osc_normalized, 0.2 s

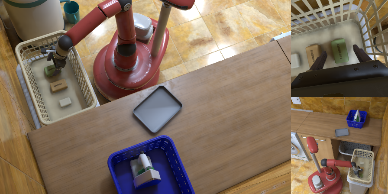R 386 -303 675, 31 -32 -89, -72 -70 0, 84. Camera 1032 299 2496, -35 -4 -94, -36 93 10

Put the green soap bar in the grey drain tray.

[0.009, -0.001, -0.106, 0.000, 0.000, 0.007, -0.53]
